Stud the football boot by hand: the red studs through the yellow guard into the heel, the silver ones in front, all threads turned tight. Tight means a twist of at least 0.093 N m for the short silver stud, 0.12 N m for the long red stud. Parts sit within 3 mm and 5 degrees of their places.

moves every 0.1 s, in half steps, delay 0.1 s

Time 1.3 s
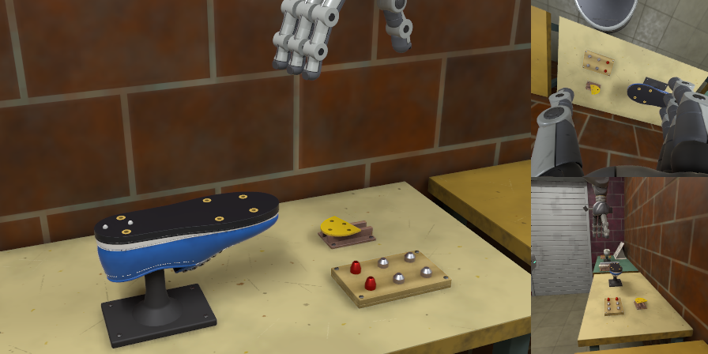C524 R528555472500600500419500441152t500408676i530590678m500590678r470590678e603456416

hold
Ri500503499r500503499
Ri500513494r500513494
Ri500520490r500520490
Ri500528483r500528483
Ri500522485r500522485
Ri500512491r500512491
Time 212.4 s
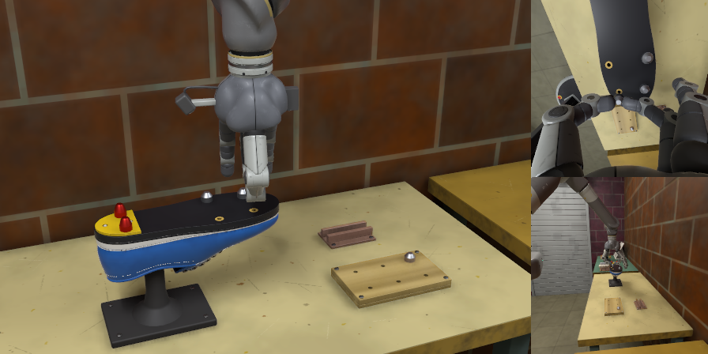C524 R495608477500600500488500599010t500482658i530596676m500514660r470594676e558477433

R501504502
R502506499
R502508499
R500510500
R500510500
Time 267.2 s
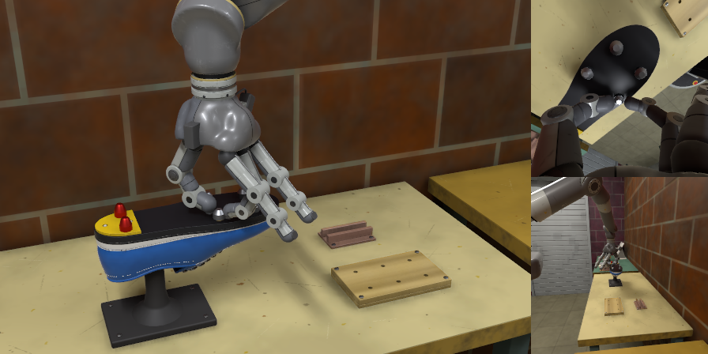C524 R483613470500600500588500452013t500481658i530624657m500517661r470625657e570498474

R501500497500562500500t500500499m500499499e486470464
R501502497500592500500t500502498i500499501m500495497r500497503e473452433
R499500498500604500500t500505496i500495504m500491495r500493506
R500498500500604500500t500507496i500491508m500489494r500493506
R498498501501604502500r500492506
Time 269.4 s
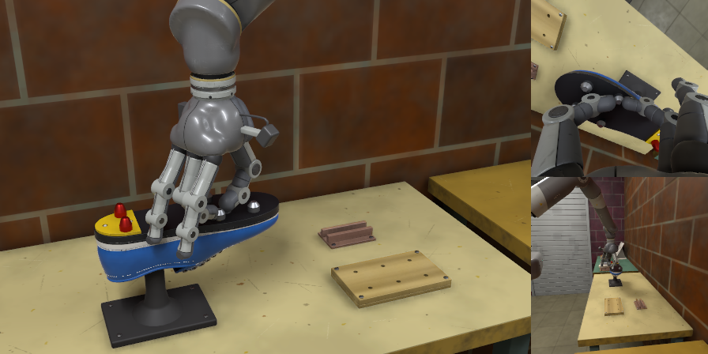C524 R483614470500600500435500424009t500482658i530595676m500514660r470594676e562487456

R502498499500440500500t500499500m500501500
R502498499500412500500t500497500m500502499
R502500499500400500500
R500500500500398500500t500498500m500502500
R500500500500396500500i500513493r500513494
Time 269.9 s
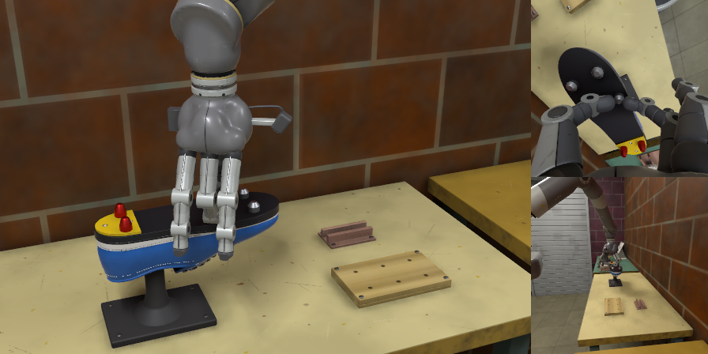C524 R483613470500600500493500400013t500480658i530595676m500516660r470594676e564488461

R500500500500396500500t500501500i500517491r500520489
R502502499500396500500i500517490r500520488e522532549
R502502499500396500500i500515490r500516489e531554576
R502500504500426500500i500513490r500512491e526546559
R499498503500470500500i500510492
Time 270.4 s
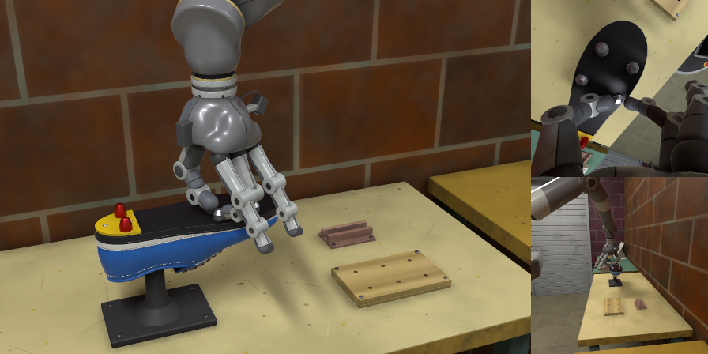C524 R483613470500600500581500441014t500480658i530614666m500517660r470616664e570496473

Ri500506495r500504496
hold
Rr500502498
Ri500501499r500505496
hold
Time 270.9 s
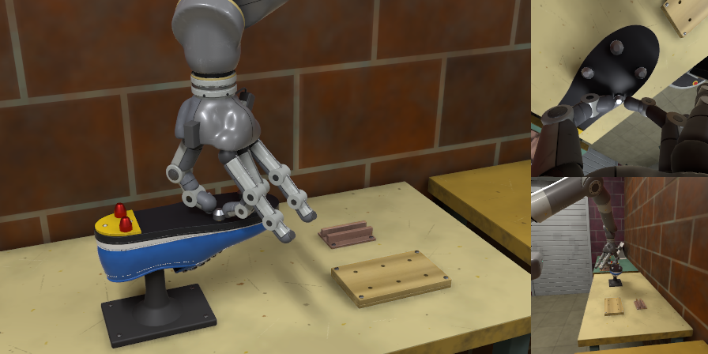C524 R483613470500600500588500453013t500480658i530624657m500517660r470621660e571499475

R502502499r500502498
hold
hold
hold
R498500501500512500500t500505500m500495500
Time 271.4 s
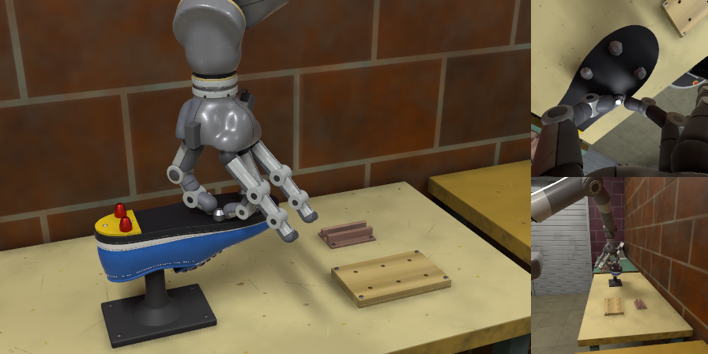C524 R483613470500600500588500452013t500480658i530624657m500517660r470625657e571499476

R497500499500530500500
R499500498500562500500t500505500m500495500e484470463
R501502497500592500500t500501498m500497498e471446430
R499500498500604500500t500504497i500496504m500493496r500496504e469448424
R499500498500606500500t500506495i500493506m500489493r500493506
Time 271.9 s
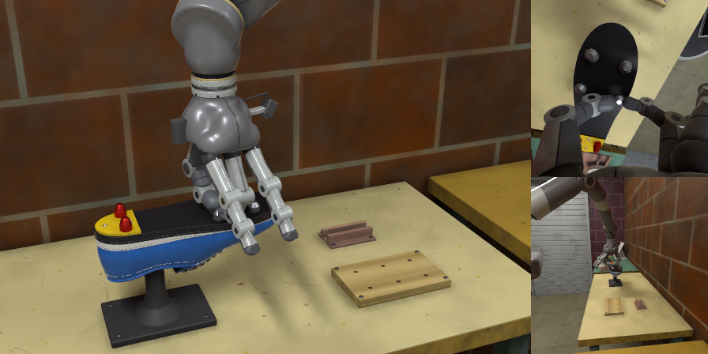C524 R483613470500600500549500413010t500482659i530624657m500515661r470624657e567493468

R497500499500604500500t500508495i500493506m500488493r500493506
R497500499500602500500i500492506r500492506
R498498501501604502500i500492506r500492506
R498500501500602500500i500492506r500492506
R498498501500570500500i500492505r500492505
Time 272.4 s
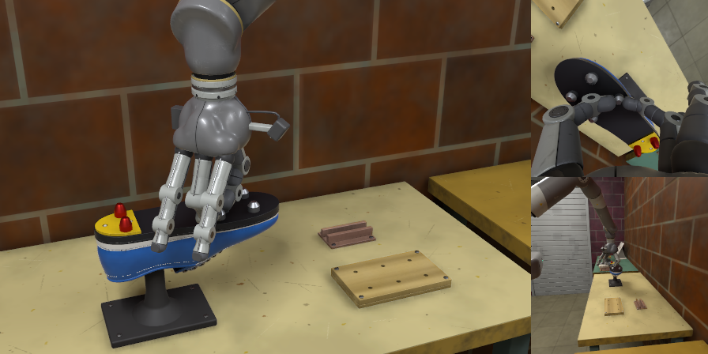C524 R483614470500600500462500408010t500482658i530615665m500515660r470615665e562487457

Ri500492505r500492505
R498498501500504500500i500492505r500493504
Ri500492505r500493504
Rt500507496i500494503m500490494
R500500500500488500500t500503499i500500499m500496498r500500499
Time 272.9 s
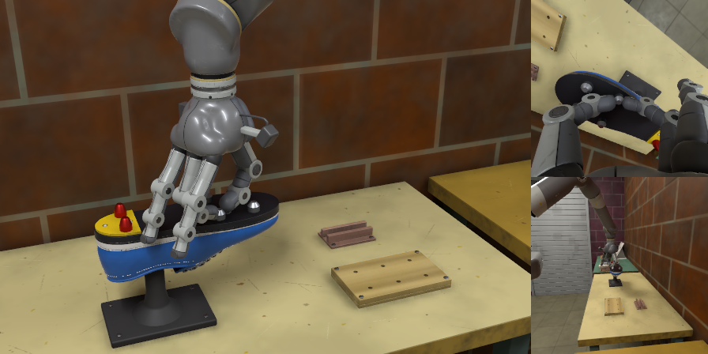C524 R483614470500600500434500425010t500482658i530603673m500515660r470603672e561486455

R500500500500474500500t500499500i500505497m500501500r500504498
R500500500500442500500t500498500m500502500
R500500500500410500500t500497500m500503500
R503500501500396500500
R501500502500396500500t500499500i500506496r500506496
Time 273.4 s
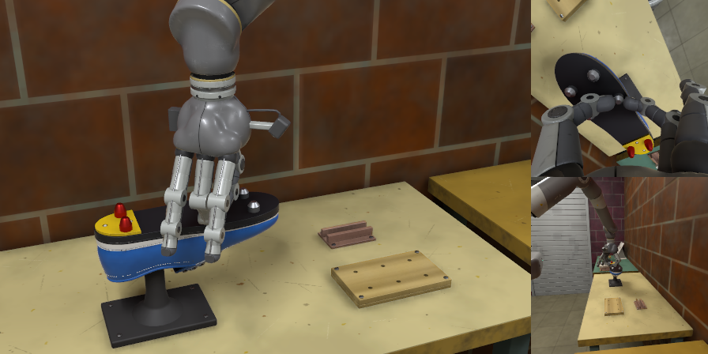C524 R483614470500600500481500402014t500480659i530605671m500517660r470606671e562487458

R500500500500396500500i500512492r500512491
R500500500500396500500t500501500i500515489r500513491
R502500499500396500500i500512491r500512490e519524542
R502502499500394500500i500508493r500508493e529544566
R501500502500422500500t500501499i500505496r500504496e526542559
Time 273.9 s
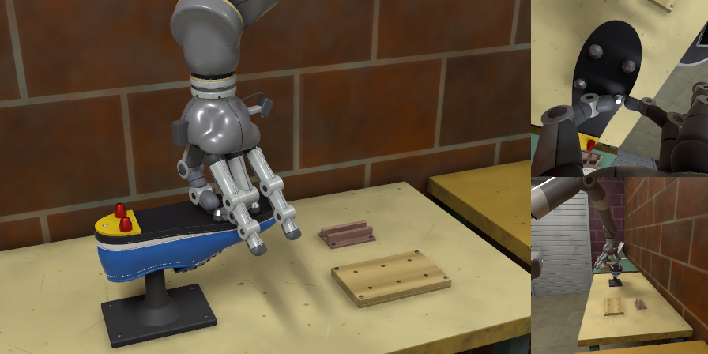C524 R483614469500600500573500432015t500480658i530621660m500518661r470620661e566492466

R499498503500468500500
Rr500505496
hold
Rm500499499r500505495
R503500501500508500500t500505500m500494499
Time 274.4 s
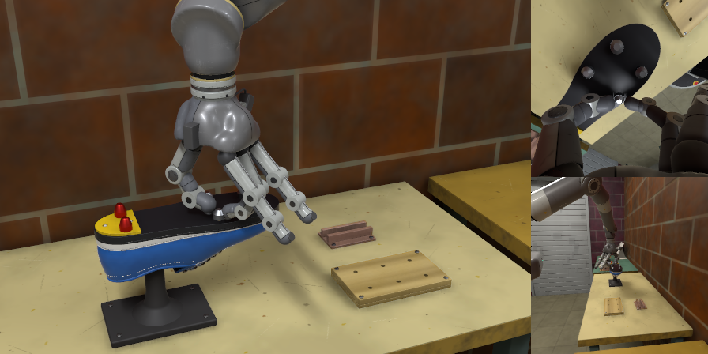C524 R483614470500600500588500452014t500481658i530625657m500518661r470622660e570497474

R502500499500520500500
R500500500500546500500m500495500e492482477
R502502499500580500500t500501499m500498499e480464450
R501502497500598500500t500503497i500497502m500493496r500502498e474458437
R499502498500604500500t500506496i500493506m500489494r500498501
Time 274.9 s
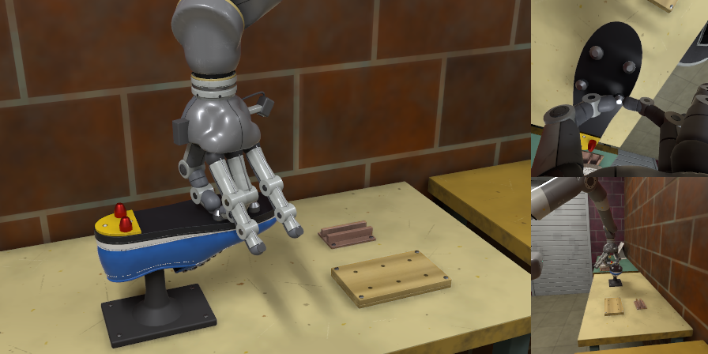C524 R483613470500600500558500418010t500482659i530624657m500515661r470619662e567493468

R500500500500604500500t500507496i500492506m500489494r500495504
R500500500500604500500t500508496i500492506m500488494r500494504
R500500500500604500500i500492506r500496503
R500500500500604500500i500492505r500498501
R500500500500588500500i500492505
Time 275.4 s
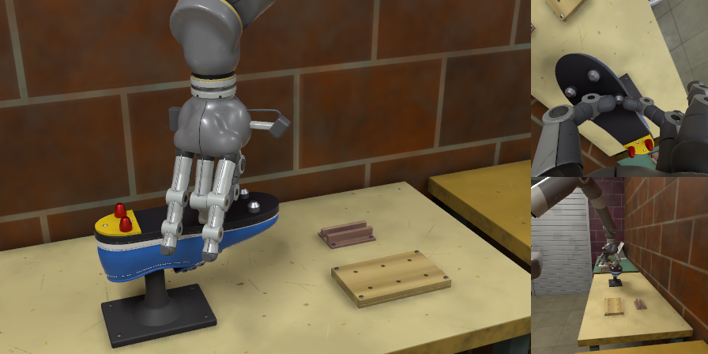C524 R483614470500600500471500404009t500482658i530614665m500514660r470608670e563488458

R500500500500548500500i500492505r500501499
Ri500492505
Ri500492505r500504498
Ri500492504
R500500500500496500500t500505497i500498501m500493496r500502499
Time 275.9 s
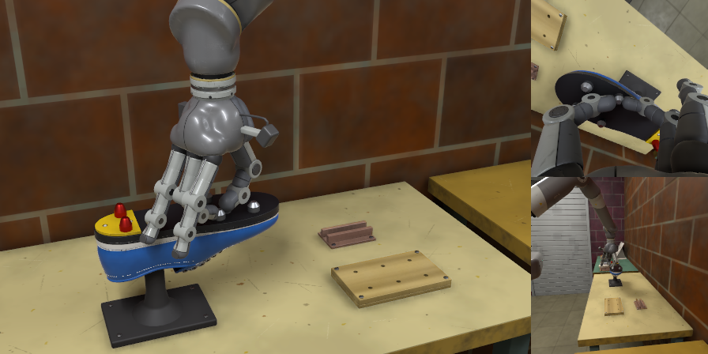C524 R483614470500600500435500424009t500482658i530601674m500515660r470606672e561486455

R500500500500484500500t500501500i500503498m500499500r500498501
R500500500500462500500t500499500i500506497m500501500r500497502
R500500500500426500500t500497500m500503500
R501500502500402500500i500502499r500498501
R501500502500396500500i500502499r500501500
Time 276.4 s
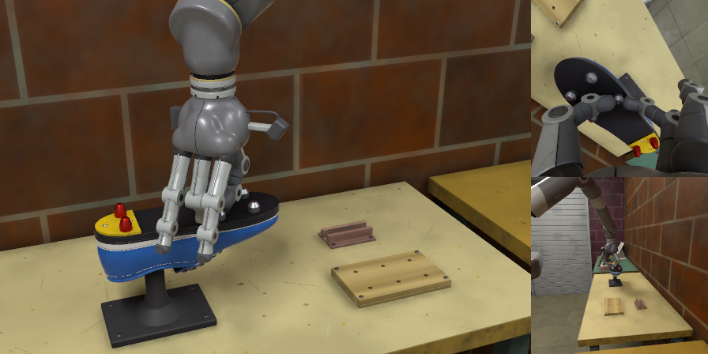C524 R483614470500600500472500404012t500480658i530604672m500516660r470605672e562487457

R502500499500396500500t500500499i500511493r500511493
R502500499500398500500i500515490
R500500500500398500500t500501500i500515490r500514489
R501502502500394500500i500511491e522534554
R500502500500402500500r500509493e530550572
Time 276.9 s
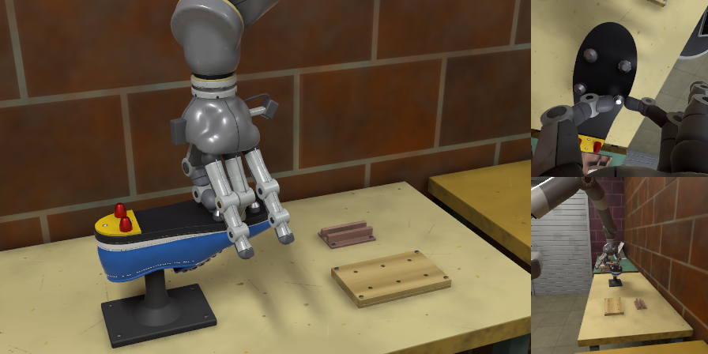C524 R483614470500600500557500418014t500480658i530617663m500517661r470613667e566491464

R500500504498444501500i500504496r500509492
R500498500498484501500r500509492
Ri500505496r500505496
Rr500505496
R501500502500504500500t500505500i500504496m500494500
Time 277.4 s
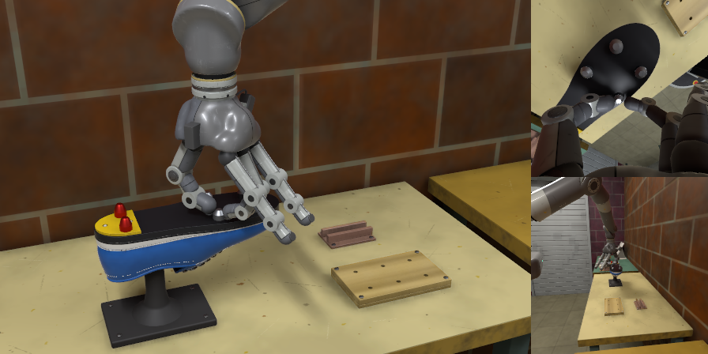C524 R483614470500600500588500453014t500480658i530622660m500517661r470622659e570497474

R501500502500514500500
R500500500500532500500t500505500
R500502500500566500500t500501499m500498499e483472462
R500502500500594500500t500503497i500497502m500493496r500499500e470454432
R499500498502604499500t500506495i500493506m500489493r500496504
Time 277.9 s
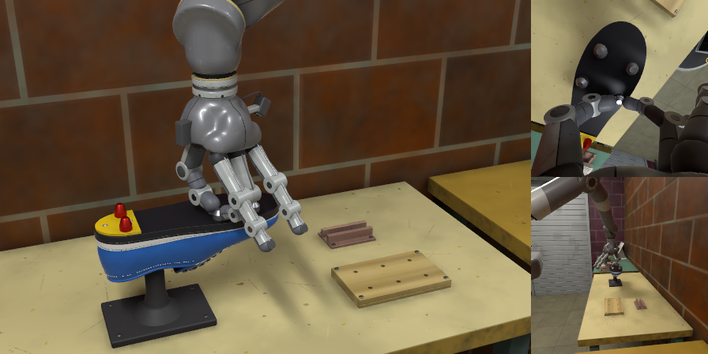C524 R483614470500600499571500430009t500482659i530624657m500515661r470623658e568494470

R500500500500604500500t500507495i500492506m500487492r500492506
R498500501500604500500i500492506m500488493r500492506
R498500501500604500500t500508496i500492506m500487493r500492506
R498500501500604500500i500492505r500492505
R499500503500602500500i500492505r500492505
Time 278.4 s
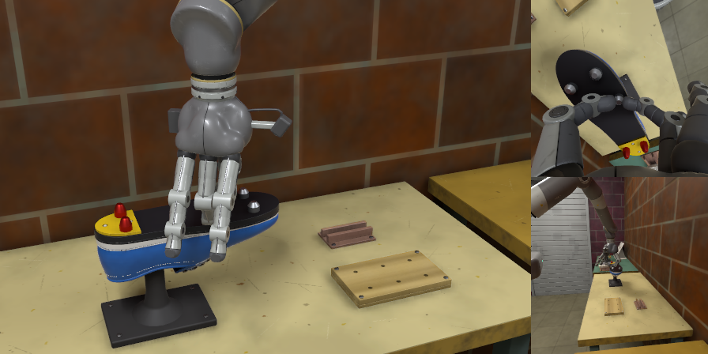C524 R483614470500600500470500405009t500482658i530613666m500514661r470612667e563488459

R499500503500566500500i500492505r500494504
R501500502500522500500i500493504r500493504
Ri500493504
Ri500493504r500497502
Rt500506496m500489494r500499501
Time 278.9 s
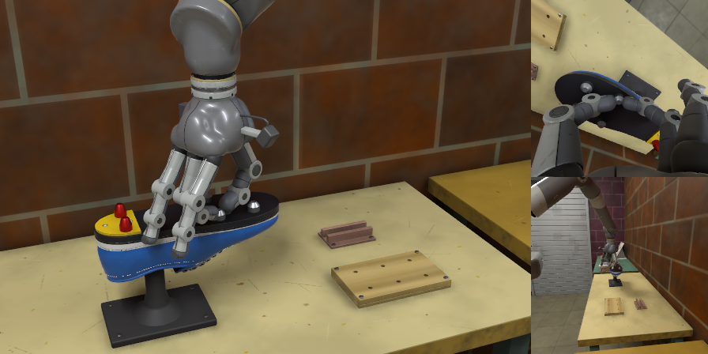C524 R483614470500600500435500424009t500482659i530603672m500515661r470602673e561486455

R501500502500488500500t500502499i500501500m500496498r500501500
R501500502500472500500t500499500i500504497m500501500r500501499
R501500502500442500500t500498500m500502500
R500500500500412500500t500497500m500503500
R502500499500400500500
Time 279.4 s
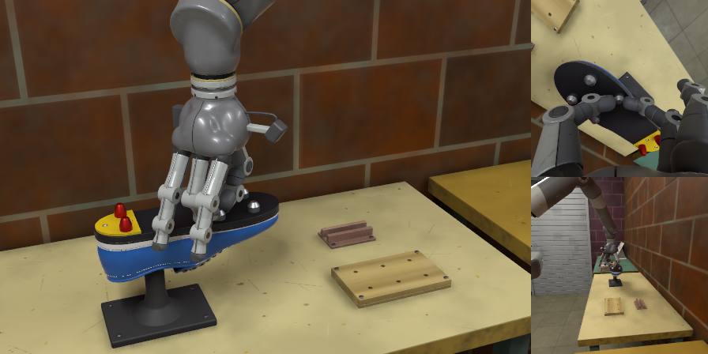C524 R483614470500600500463500407011t500481658i530602672m500516661r470602673e562487457

R502500499500398500500i500502499m500502500r500502499
R500500500500396500500t500500499i500512494r500511493
R501500502500396500500i500513493m500500499r500515490
R501500502500396500500t500501500i500512492r500514490e518524540
R502502499500394500500i500510492r500512491e527546565
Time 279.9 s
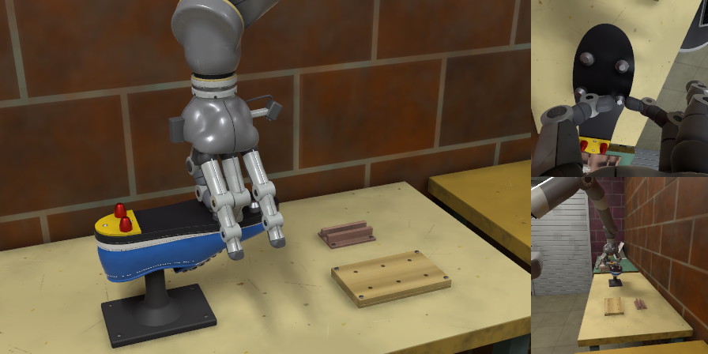C524 R483614470500600500558500418015t500480658i530614665m500518660r470614666e565490464

R501500502500422500500i500509493r500508493e525542557
R499498503500466500500
Rr500503497
hold
Rt500501500m500499500
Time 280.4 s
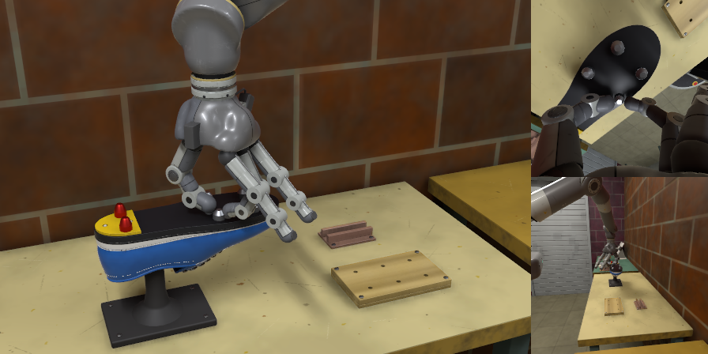C524 R483614470500600500588500453014t500480658i530624657m500518660r470623658e570498474

R502500499500510500500t500505500i500500499m500495500
R501500497500522500500
R501502497500548500500t500505500m500495500e492482477
R502502499500582500500t500501498m500498498e478460444
R502502499500602500500t500504497i500502498m500493496r500496504e472458436
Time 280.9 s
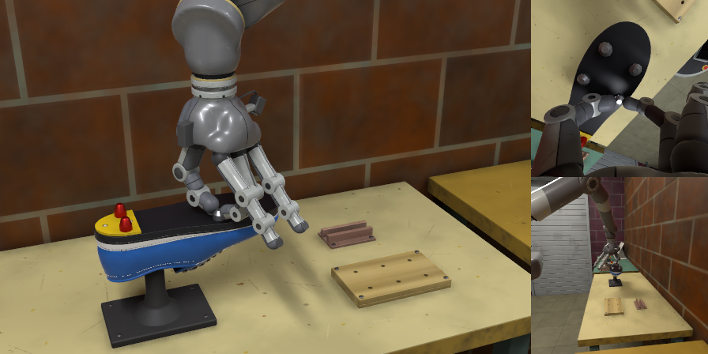C524 R483614470500600500572500430009t500482659i530620661m500515661r470624657e569496472

R500502500500604500500t500506495i500498501m500489494r500493506
R500500500500604500500t500508495i500495504m500489494
R500500500500604500500i500494505m500488494r500492506
R500500500500604500500i500496503r500492506
R500500500500606500500i500497502r500492506
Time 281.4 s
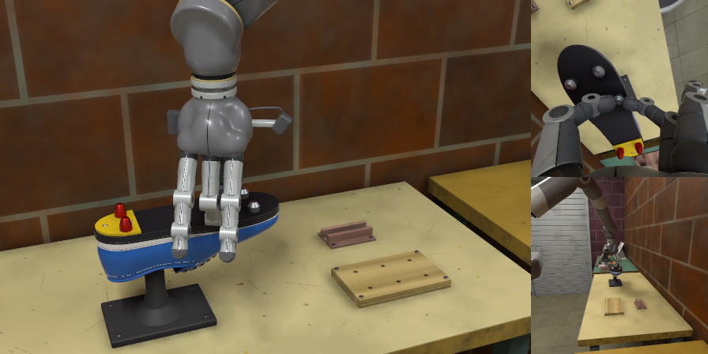C524 R483614470500600500489500401009t500482658i530612668m500515660r470617663e563488460

R500500500500586500500r500492505
R500500500500542500500i500498501r500492505
Ri500498501r500492505
Ri500497502r500492505
Ri500495503
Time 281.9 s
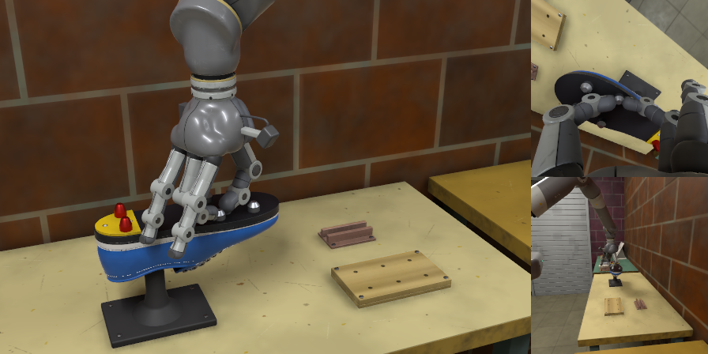C524 R483614470500600500435500424009t500482658i530607670m500515660r470604672e561487455

R500500500500494500500t500504498i500498501m500493497r500499500
R500500500500482500500t500501500i500501499m500499500r500504498
R500500500500460500500t500499500i500503498m500501500r500505497
R502500499500428500500t500497500m500503500
R503500501500404500500
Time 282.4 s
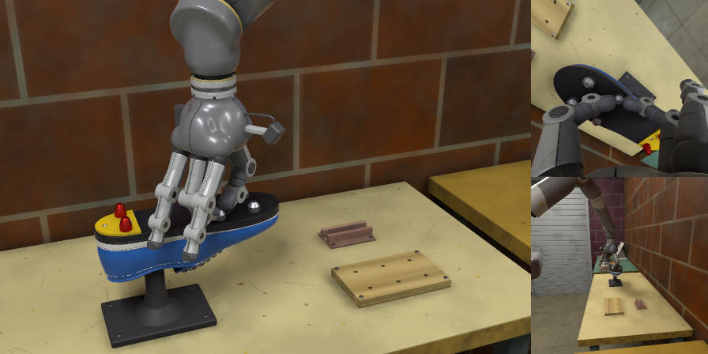C524 R483614470500600500454500411010t500482659i530606671m500515660r470604672e562487456

R501500502500398500500t500498500m500502500
R500500500500396500500t500500499i500508494r500509494
R500500500500396500500i500513491r500514490
R500500500500396500500i500514490r500515489e514516531
R503500501500396500500i500510492r500512491e524534555
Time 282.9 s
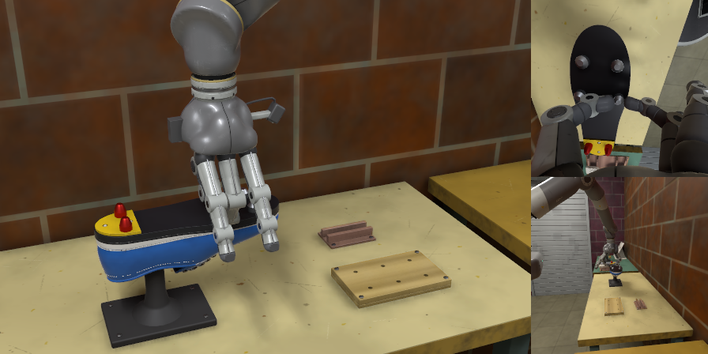C524 R483614470500600500549500413014t500480658i530616664m500517660r470614665e565490463

R501500502500404500500e530548568
R499500503500444500500i500503497r500504497
R498500501500482500500i500502498
Rr500501499
hold
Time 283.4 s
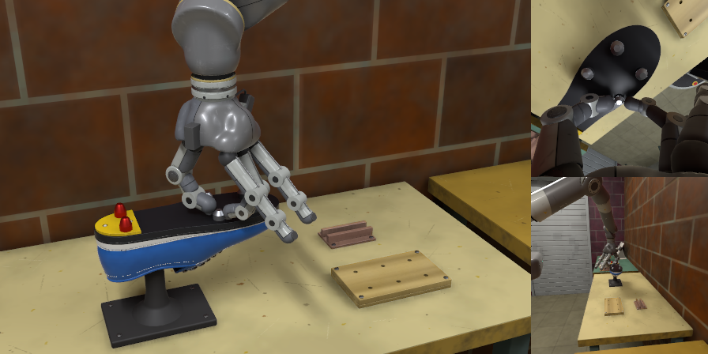C524 R483614470500600500588500453014t500480658i530624658m500517660r470624658e570498474

R503500501500504500500t500505500i500501499m500495500
R502500499500516500500e504502505
R500500500500534500500m500495500e499494494
R502502499500566500500t500500499m500499499e484468459
R502502499500594500500t500503498i500498502m500494497r500500499e472452432
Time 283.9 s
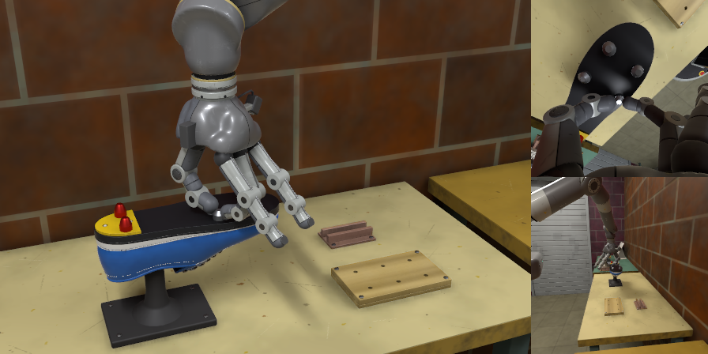C524 R483614470500600500577500436010t500482659i530625657m500515661r470623658e569497473

R499500498500604500500t500505497i500493506m500490495r500496503
R498498501500604500500t500508496m500488494r500493506
R498500501500602500500i500492506r500493506
R498500501500602500500i500492506r500494504
R500500500500604500500i500492506r500495504
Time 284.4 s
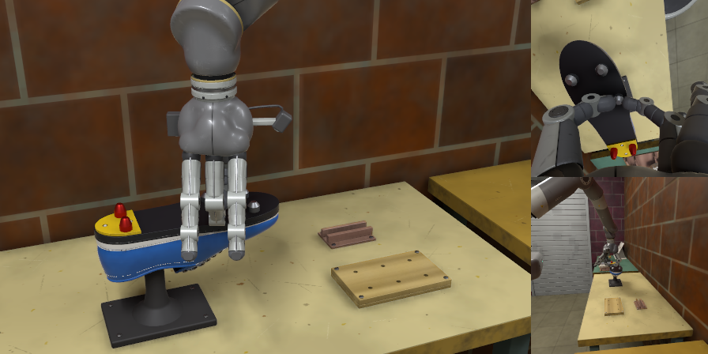C524 R483614470500600500490500401009t500482658i530617663m500514661r470614666e564489461

R501500502500602500500i500492505r500495503
R501500502500566500500i500492505r500494504
R501500502502524499500i500492505
Ri500492505r500495503
Ri500492505r500498501
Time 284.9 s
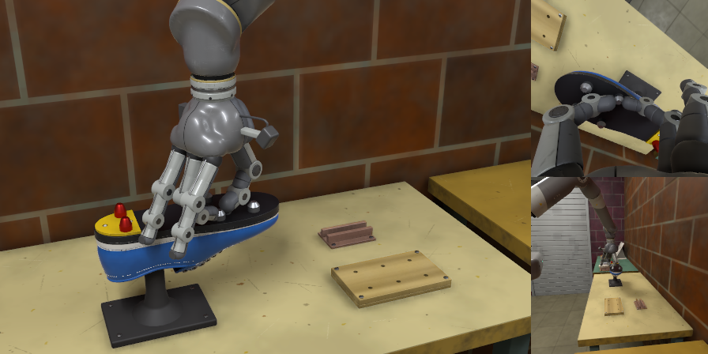C524 R483614470500600500435500424009t500482658i530605671m500514661r470605672e561487455

R501500502500496500500t500506496i500495503m500490494
R501500502500488500500t500502499i500501499m500496498r500501499
R501500502500474500500t500499500i500505497m500501500r500502499
R501500502500442500500t500498500m500502500
R503500501500412500500t500497500m500503500
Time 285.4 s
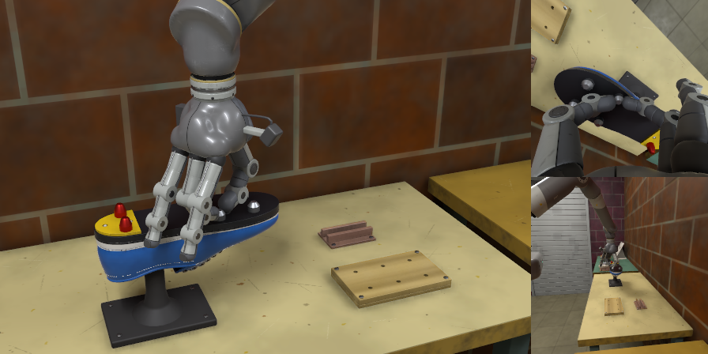C524 R483614470500600500447500415010t500482658i530602673m500515661r470605672e562487456

R503500501500400500500t500498500
R500500500500396500500
R499500498500396500500i500510493r500509494
R500500500500398500500i500515490r500511492
R502500499500396500500t500501500i500515489r500514489e517524543
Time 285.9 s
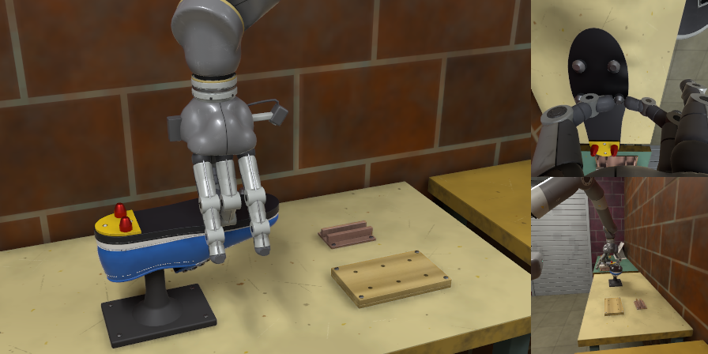C524 R483614470500600500540500408015t500480658i530608669m500517661r470610669e565490463

R502502499499394498500i500511491r500509492e528546568
R500500504500422500500i500507494r500509493e524546559
R499500503498466501500m500500499
Rr500507494
Ri500501499
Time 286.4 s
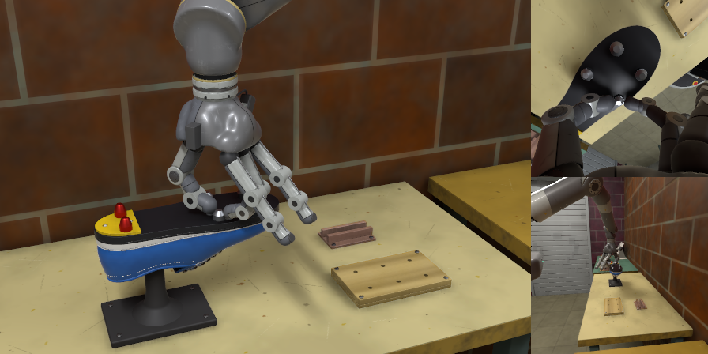C524 R483614470500600500588500453014t500480658i530623658m500517660r470620661e570498475

Rt500501500i500501499m500499500r500504496
R501500502500510500500t500505499m500495500
R500498500500522500500
R499500498502548499500t500500499m500495500e489478474
R501500497500582500500t500503498i500499501m500494497e473456440
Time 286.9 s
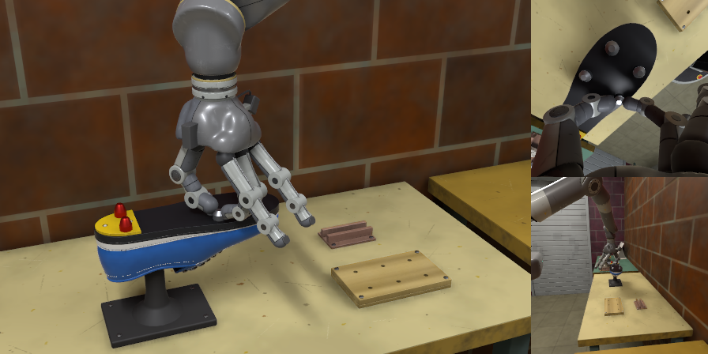C524 R483614470500600500584500446010t500482659i530624657m500515660r470620661e570498474

R500500500500600500500t500510494i500496503m500484490r500501499e473456435
R498500501500604500500t500518490i500493505m500475483r500497502
R498498501500604500500t500519488i500492506m500473480r500494505
R498500501500602500500t500520488i500492506m500471480r500494505
R500500500500604500500i500493505m500471479r500496503
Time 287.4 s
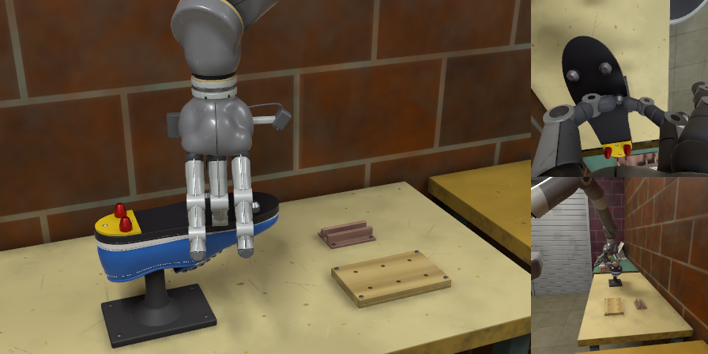C524 R483614470500600500499500400009t500482659i530617662m500515661r470613667e564489462

R500500500500606500500i500492505r500496502
R498500501500586500500t500519487i500492505r500497502
R500500500500544500500
Ri500495503m500470478r500495503
Ri500495503r500496502
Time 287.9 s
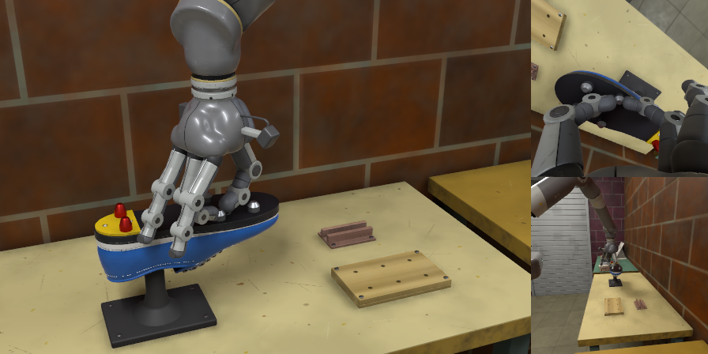C524 R483614470500600500434500424009t500483659i530607669m500515661r470609670e562487456

Ri500495503r500497502
R500500500500494500500t500511493i500499501m500482489r500501500
R500500500500482500500t500501499i500502499m500498499r500502499
R500500500500458500500t500499500i500503498m500501500
R500500500500426500500t500497500m500503500r500501499
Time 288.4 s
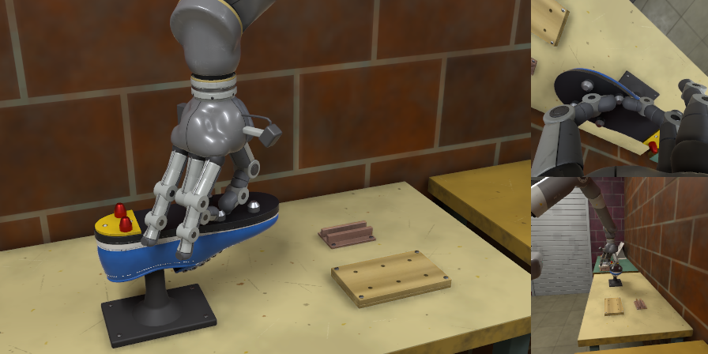C524 R483614470500600500443500418009t500482659i530604671m500515661r470606671e562487456

R501500502500406500500t500496500m500504500
R501500502500398500500t500497500
R502500499500398500500t500499500i500509495m500501500r500508494
R502500499500398500500t500501499i500514492r500512491
R500500500500396500500i500514491m500499499r500513490e515524539
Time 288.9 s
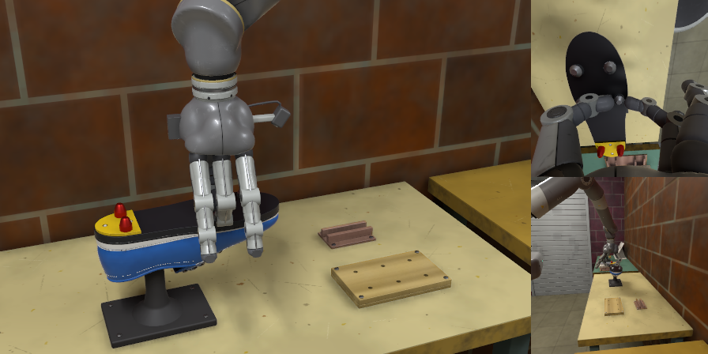C524 R483614470500600500531500405016t500479659i530610667m500518661r470611668e565489462

R500502500500394500500i500510493r500510492e527544565
R501500502500404500500i500505496r500507495e530554572
R501498502500444500500i500505496
R500500500500482500500r500502498
hold
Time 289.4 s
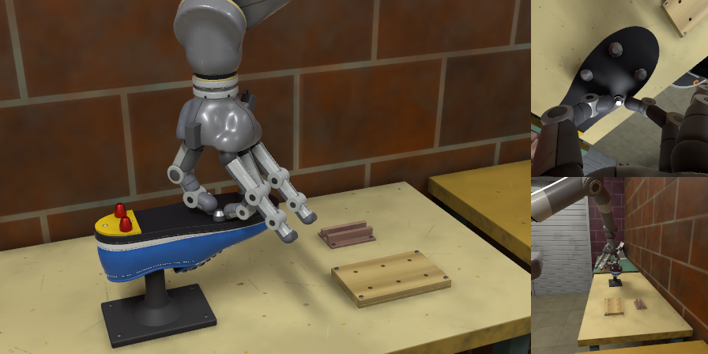C524 R483614470500600500588500452014t500480658i530624658m500518660r470624658e571499475

Rr500502498
R501500502500504500500t500505500m500495500r500503497
R500498500500510500500r500503497
R499500498500522500500t500505500m500495500
R499500498500552500500t500500499m500499499e499498498
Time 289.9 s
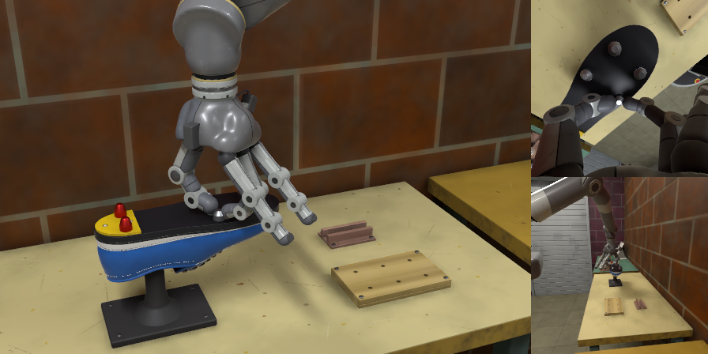C524 R483614470500600500586500450010t500482658i530625657m500515660r470622660e570498475

R499502498500580500500t500507495i500497503m500487492r500501499
R499502498500592500500t500513491i500493506m500477485r500498501
R499500498500584500500t500518488i500493506m500471480r500495504
R497500499500548500500i500492506r500493505
R498500501500516500500t500519488i500492506r500495504
